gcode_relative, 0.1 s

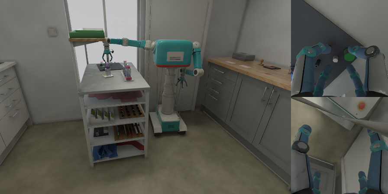R 131 -214 580, -1 0 -100, 98 -21 -1, 126, tips 0 -73 123, 72 0 123, 0 72 123, -72 0 123. L -1 759 961, -1 1 -100, -99 -10 0, 48, tips 0 31 123, 31 0 123, 0 -31 123, -30 0 123. Base. Camera -1876 575 1356, 90 -13 -42, -13 -99 2

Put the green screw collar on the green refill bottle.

T2 G91 G1 X21.7 Y12.1 Z-6.8 A-0.2 B0.1 C6.7 S48.2
